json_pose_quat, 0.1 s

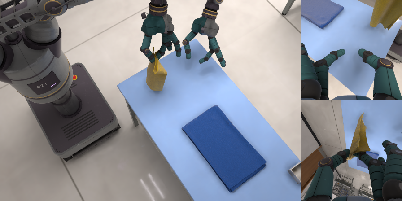R 439 556 1117, 34 -32 -88, 0 94 -34, 1, tips 0 -18 233, 37 125 233, 0 11 234, -37 124 232. L 462 816 893, 41 -59 -69, -82 -57 1, 49, tips 0 40 231, 37 -164 206, 0 -38 234, -37 -161 209. Camera 1093 176 2396, -34 17 -93, 54 84 -5
{"right": {"position": [0.439, 0.556, 1.117], "rotation": [0.170, -0.029, 0.970, -0.170], "gripper": 0.001, "thumb": [0.000, -0.018, 0.233], "index": [0.037, 0.125, 0.233], "middle": [0.000, 0.011, 0.234], "ring": [-0.037, 0.124, 0.232]}, "left": {"position": [0.462, 0.816, 0.893], "rotation": [0.183, 0.817, -0.424, 0.346], "gripper": 0.049, "thumb": [0.000, 0.040, 0.231], "index": [0.037, -0.164, 0.206], "middle": [0.000, -0.038, 0.234], "ring": [-0.037, -0.161, 0.209]}}

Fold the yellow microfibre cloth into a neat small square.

{"right": {"position": [0.439, 0.555, 1.117], "gripper": 0.000, "thumb": [0.000, -0.002, 0.226], "index": [0.037, 0.124, 0.233], "middle": [0.000, -0.010, 0.225], "ring": [-0.037, 0.123, 0.232]}, "left": {"position": [0.463, 0.816, 0.893], "gripper": 0.050, "thumb": [0.000, 0.041, 0.231], "index": [0.037, -0.164, 0.207], "middle": [0.000, -0.038, 0.235], "ring": [-0.037, -0.164, 0.206]}}
